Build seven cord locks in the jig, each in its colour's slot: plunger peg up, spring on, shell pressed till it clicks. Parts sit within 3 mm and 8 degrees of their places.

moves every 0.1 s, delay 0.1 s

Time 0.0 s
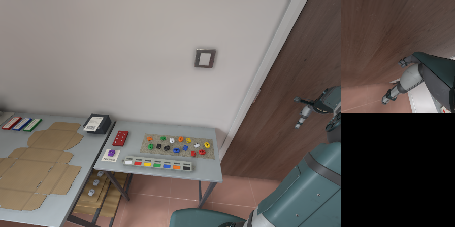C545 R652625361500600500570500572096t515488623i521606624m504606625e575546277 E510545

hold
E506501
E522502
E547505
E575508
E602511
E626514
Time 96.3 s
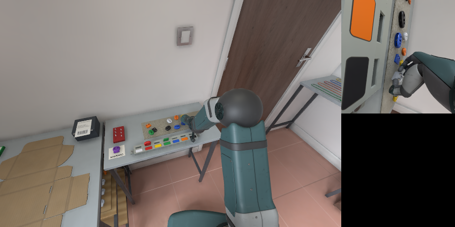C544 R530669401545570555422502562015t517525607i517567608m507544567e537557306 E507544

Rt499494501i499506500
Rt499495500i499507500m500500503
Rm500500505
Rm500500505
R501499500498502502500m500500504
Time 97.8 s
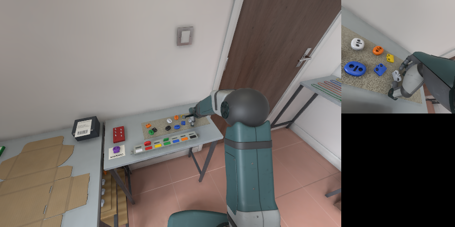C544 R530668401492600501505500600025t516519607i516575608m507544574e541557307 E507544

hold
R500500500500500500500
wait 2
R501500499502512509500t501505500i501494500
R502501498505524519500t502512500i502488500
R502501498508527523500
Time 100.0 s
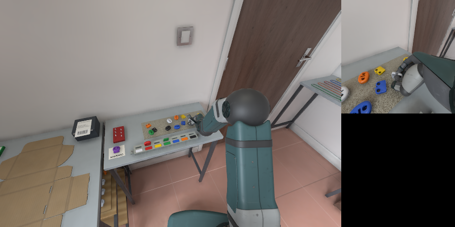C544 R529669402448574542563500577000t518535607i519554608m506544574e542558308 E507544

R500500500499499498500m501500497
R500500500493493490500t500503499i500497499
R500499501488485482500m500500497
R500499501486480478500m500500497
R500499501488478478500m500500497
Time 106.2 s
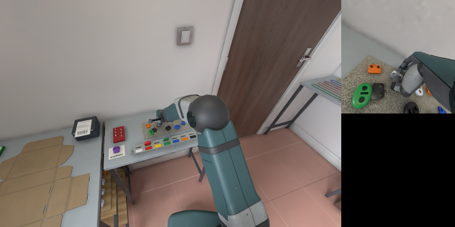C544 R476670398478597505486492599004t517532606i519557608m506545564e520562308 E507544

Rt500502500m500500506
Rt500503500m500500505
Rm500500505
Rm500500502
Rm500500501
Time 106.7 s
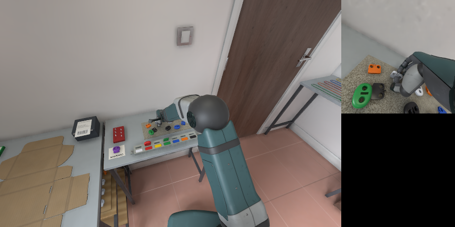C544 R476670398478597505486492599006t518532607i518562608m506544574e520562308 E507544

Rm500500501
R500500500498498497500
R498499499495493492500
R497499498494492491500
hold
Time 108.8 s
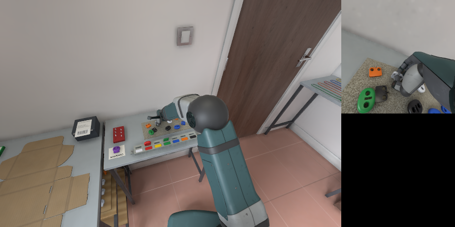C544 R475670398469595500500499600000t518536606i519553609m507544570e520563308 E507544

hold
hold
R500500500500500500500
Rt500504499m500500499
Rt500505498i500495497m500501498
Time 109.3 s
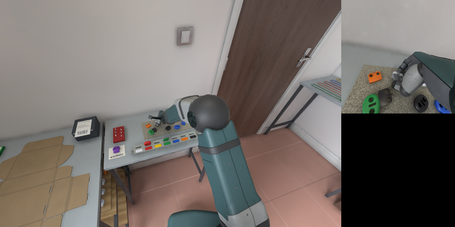C544 R475670398459591505512500599000t518536606i519553608m507544567e520562308 E507544

R500499500m500500497
R500495500i501495497m500501497
R499490498t501505498
R495484489500498500500
R489480477500496499500
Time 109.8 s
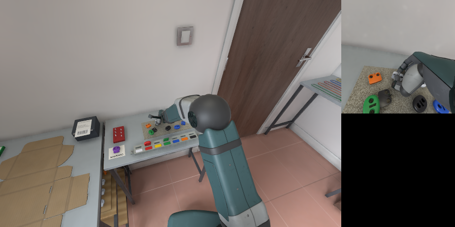C544 R475668398459591505512500599000t518536606i519553608m507545563e521561306 E507544

R481482461501493499500
R474487448501490499500
R470492442501488498500
R469496440500487498500
R469501441500488499500
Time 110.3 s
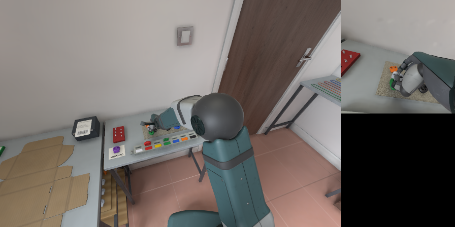C544 R465660376460592501497498600000t518536606i519553608m507545563e520551293 E507544

R471504445500488499500
R478507458500491499500
R486509474500494500500
R492510488
R496510495
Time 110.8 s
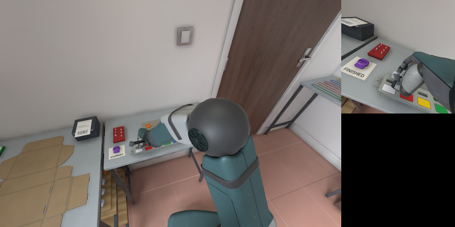C544 R454662353462592495480497598000t518536606i519553608m507545563e517547285 E507544

hold
hold
R500500500
hold
hold
R500501500501501502500
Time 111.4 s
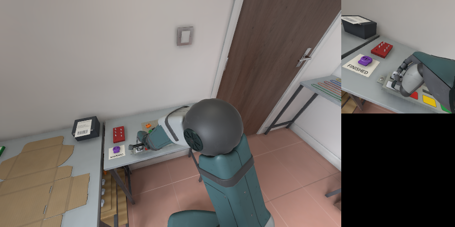C544 R453665352462592494479498598000t518536606i519553608m507545563e515548286 E507544

R500503500502502504500
R500505500502501503500
R500505500
R499505500
R499505500
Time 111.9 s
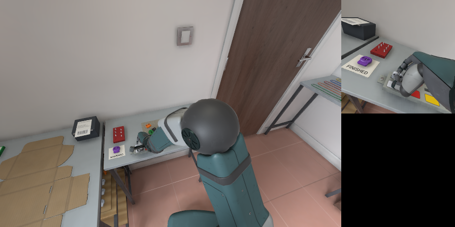C544 R453667352459591497481495598000t518536606i519553608m507545563e514549287 E507544

hold
hold
R500500500
hold
Rt501504499i501496497
Rt500501500i500498499
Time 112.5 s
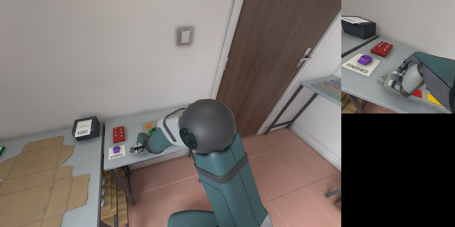C544 R452668352459591497481495598000t518536606i519553608m507545563e514550288 E507544

R500500500500501501500t500499500i500501500
Rt500496500i500503500
R500499500500500500500t500495500i500505500
R500490500t499483501i498520499m500499505
R501482501500499499500t498486500i497520499m500500506
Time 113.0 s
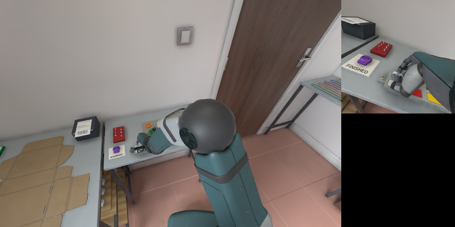C544 R452668352458591497481495598004t518532606i519557608m507545563e514549287 E507544

R506481509501498496500i498515499m500500506
R512484521501497491500t499497499m499500506
R519490534501494486500
R526495543502491482500m500499504
R529503547503488481500
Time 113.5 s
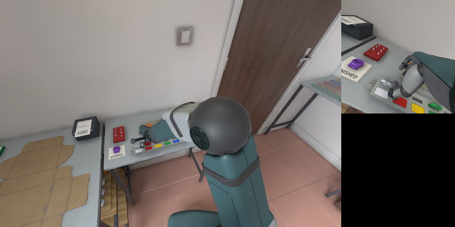C544 R457660360470595496476496597025t516519606i517575607m506544572e518547286 E507544

R529509547504487482500
R524516538504489486500
R517520526503492491500
R509515513502496495500
hold
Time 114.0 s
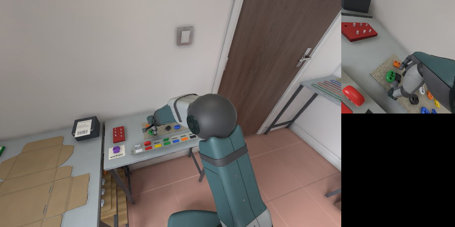C544 R470666380498600499456500590025t516519606i517575607m507544574e518555298 E507544

R502500500
hold
R500500500500500500500
R500500500
R501502503
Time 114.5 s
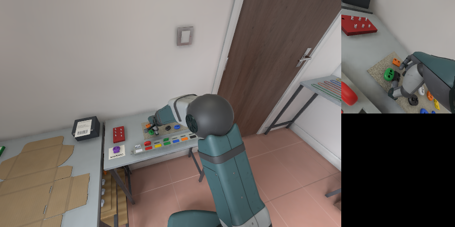C544 R472667382499600499455500589025t516519606i517575607m507544574e518556299 E507544

R502507509500502501500
R502511510500503501500
R501511506
R501508501
R500503500500500500500
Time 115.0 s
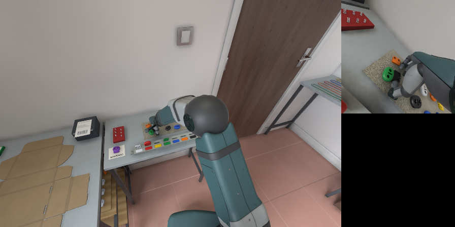C544 R472672385498600499458500591025t516519606i517575607m507544574e517559303 E507544

hold
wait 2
Rt501504500i500495500
hold
Ri500495500
Ri500495500
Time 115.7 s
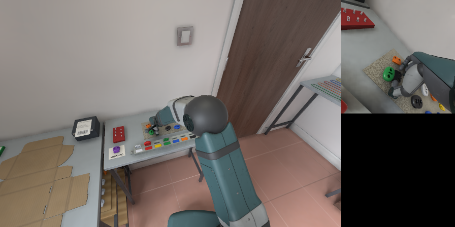C544 R472672385498600499458500591020t517522606i517572607m507544574e517559303 E507544

Ri501495500
Rt500502500i501495500
Rt500503500i500495500
Rt500501500i500499500
Rt500502499i500498498m500500497
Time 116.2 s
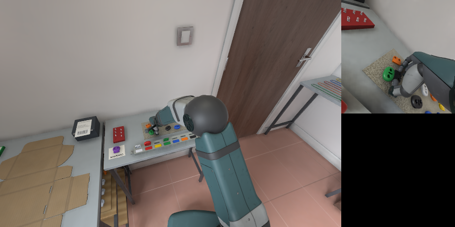C544 R472672385498600499458500591016t517524607i517566608m507544574e517559303 E507544

hold
R504501500498507505500t500503499i501496498m500500497
R509501501496520513500m500500497
R513501502495529520500
R514501503496532523500m500500497
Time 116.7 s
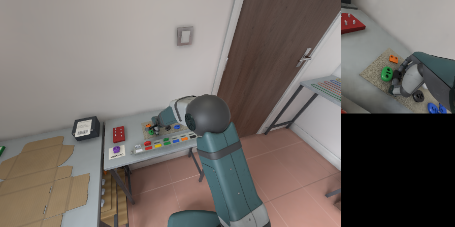C544 R474672385486599497475499597015t518525606i518567607m507544570e518559303 E507544

R512501502499530525500
R510502502502528527500
R508502501504526528500i500496499m500500498
R506502500507523530500
R505501500507516524500
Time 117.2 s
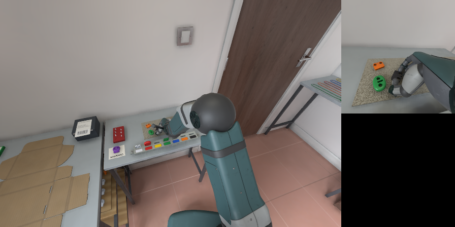C544 R477672386443581516526500597015t518525607i517567607m507544567e521558304 E507544

R503501500504508512500
hold
hold
R500493500500500500500
R499486500499498497500
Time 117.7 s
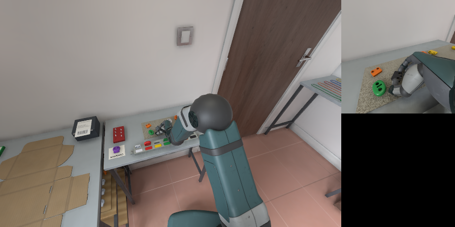C544 R478671387433570526536500593015t518525607i517567608m507544566e521560306 E507544

R497487500496490484500
R496492501492479470500
R496496501493472465500
R496497500497467466500
R496498500501464467500
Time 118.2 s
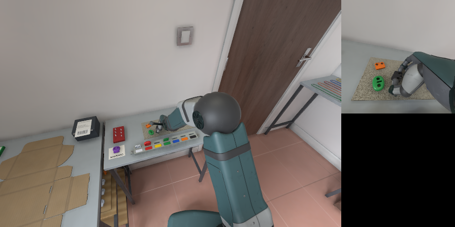C544 R477668386463593503505499600015t518525607i517567608m507544566e522556301 E507544

R495499500505461469500
R495499499509460472500
R496500499513460474500
R496500499517461476500
R495500498521462478500
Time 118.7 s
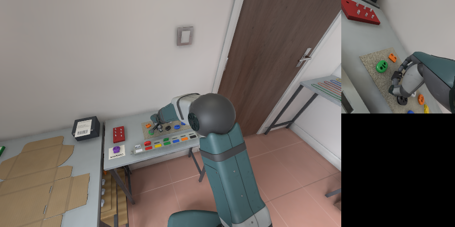C544 R477667386514598511438500578015t518525607i517567608m507544566e520556301 E507544

R495500498526464479500
R496501498529468481500
R497505498526477486500
R498509498519485491500
R499507499510493496500
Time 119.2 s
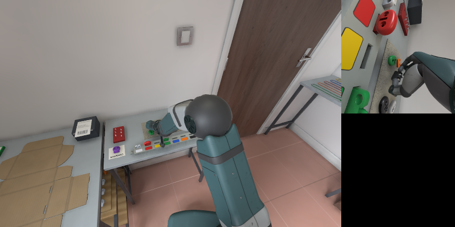C544 R475668387523572565405501532015t518525607i517567608m507544566e517557300 E507544

R500502500504498499500
hold
hold
Rt499501499i501497499
Ri500499500
Rt500499500i500501500
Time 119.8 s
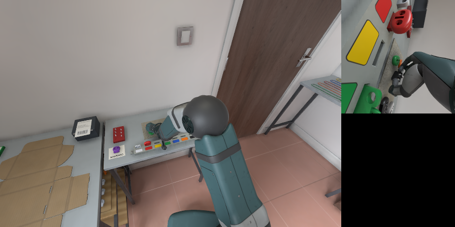C544 R475669387522570568405501530015t518525607i517567608m507544566e516557300 E507544

Rt500496501i499503500
Rt500494502i499505500
Rt499494500i499507500m500500504
Rt499497499m500500506
Rm500500506
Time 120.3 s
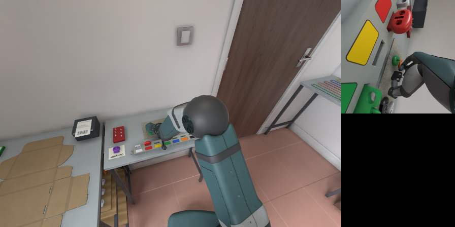C544 R475669387522570568405501530022t517520608i517572608m507544567e516557300 E507544

R500500500498501501500m500500504
R501498502486510507500m500500503
R501496504473521513500
R501495504469529517500
R501496503472533519500
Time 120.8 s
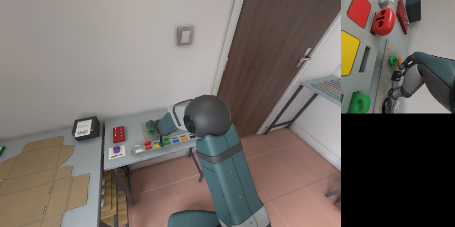C544 R476669388524584549410500544025t516519606i516575608m507543574e517557300 E507544

R501498503477536521500
R502499503481537523500
R502499502485538524500
R502499502489536524500
R501500501494523516500
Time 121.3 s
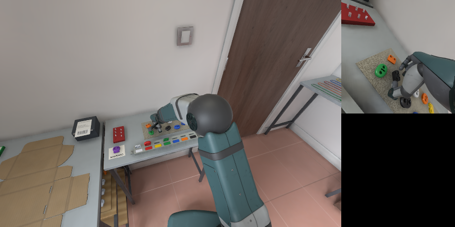C544 R475668387501600501456500590025t516519606i516575608m507543574e519558302 E507544

R501501500498509506500
hold
hold
R501500500499512509500t501505500i501494500
R502501499498524519500t501511500i501488500
